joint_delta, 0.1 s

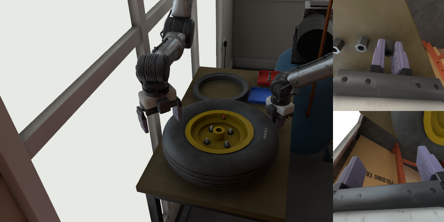R joints 20 4 -7 83 7 -103 -38, 522 -220 265, 0 0 -100, -70 71 0, 94. L joints 29 22 -115 84 22 -55 59, 162 100 30, 0 0 -100, 68 73 0, 16. Torso joints 657. Camera 1198 94 837, -74 -32 -59, -33 94 -10

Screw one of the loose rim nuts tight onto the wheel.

L527523494579503454519485
